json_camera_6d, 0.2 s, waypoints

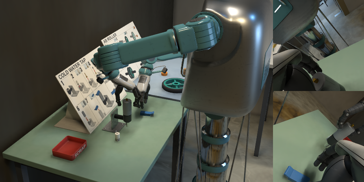R 33 60 1737, 1 90 44, -40 41 -82, 37, tips 15 21 124, 21 73 126, 4 72 125. L -40 54 1576, 1 89 45, -100 1 1, 51, tips 15 -13 125, 21 -79 125, 4 -79 125. Base. Camera 886, -1 -90 -44
{"right": {"position": [0.033, 0.060, 1.737], "rotation": [0.915, 0.173, -0.364, -0.403, 0.409, -0.819], "gripper": 0.037, "thumb": [0.015, 0.021, 0.124], "index": [0.021, 0.073, 0.126], "middle": [0.004, 0.072, 0.125]}, "left": {"position": [-0.040, 0.054, 1.576], "rotation": [-0.004, 0.452, -0.892, -1.000, 0.011, 0.010], "gripper": 0.051, "thumb": [0.015, -0.013, 0.125], "index": [0.021, -0.079, 0.125], "middle": [0.004, -0.079, 0.125]}, "base": [0.000, 0.000, 0.000]}

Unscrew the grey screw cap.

{"right": {"position": [0.033, 0.060, 1.738], "rotation": [0.915, 0.173, -0.364, -0.403, 0.408, -0.819], "gripper": 0.037, "thumb": [0.016, 0.021, 0.124], "index": [0.021, 0.073, 0.125], "middle": [0.004, 0.072, 0.125]}, "left": {"position": [-0.041, 0.055, 1.575], "rotation": [-0.457, 0.397, -0.796, -0.889, -0.196, 0.413], "gripper": 0.052, "thumb": [0.015, -0.013, 0.125], "index": [0.021, -0.079, 0.125], "middle": [0.004, -0.079, 0.125]}, "base": [0.000, 0.000, 0.000]}
